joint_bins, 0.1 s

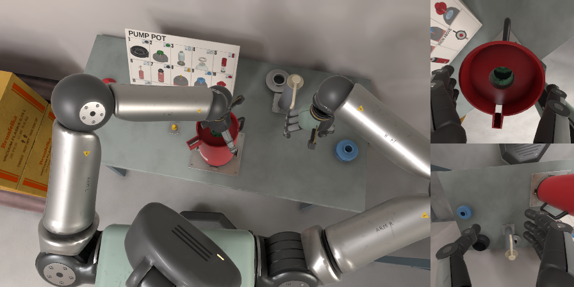R joints 146 55 -135 120 -80 27 64, 443 -334 332, 0 0 -100, 15 99 0, 79, tips 0 -49 145, 23 48 147, 0 47 146, -23 47 147. L joints 135 -8 -129 102 -37 32 -123, 464 -69 263, 5 -1 -100, -81 -59 -3, 126, tips 0 88 137, 23 -87 139, 0 -87 139, -23 -86 139. Torso joints 726. Base. Camera 112 -74 1225, 30 1 -95, 4 -100 0

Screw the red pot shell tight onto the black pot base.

128 128 128 128 128 128 128 158 128 128 128 128 128 128 128 128 128 128 128 128 131 129 129 128 127 131 127 255 128 128 128 128 128 128 128 128 128 128 128 128 128 128 128 128
